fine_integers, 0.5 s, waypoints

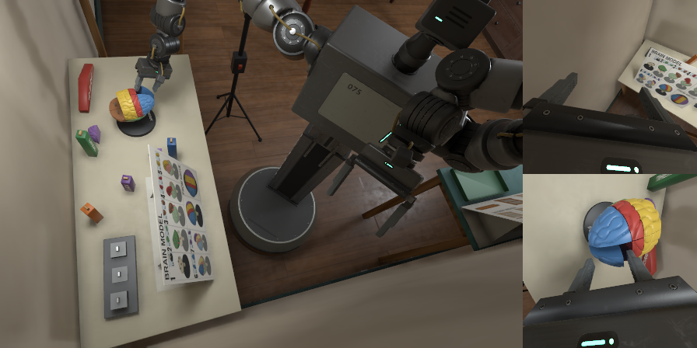R 199 -686 962, 35 -21 -91, 76 -50 41, 58. L 413 59 1430, 71 0 -71, -31 -90 -32, 110. Base. Camera 713 -112 1955, -43 -4 -90, -51 84 21
19911,-68582,96233,24290,13169,3007,5792,41329,5869,143032,-26759,6258,-11114,11000,0,0,0

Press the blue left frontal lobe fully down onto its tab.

21196,-69511,97190,23966,12883,3225,5792,41315,5907,143036,-26776,6376,-11151,11000,29,-2,0
